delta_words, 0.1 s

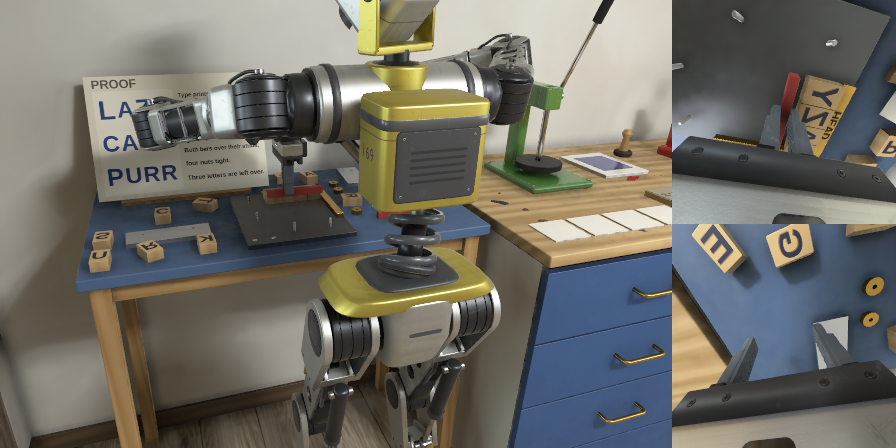R 145 414 1363, 0 100 0, -97 0 -24, 74. L -109 432 1180, 0 100 0, -32 0 95, 11. Base. Camera 490, 1 41 91, 100 -1 0

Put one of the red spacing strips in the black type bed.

R right 0 L down 18 tipaway 0 close 10 B500500500
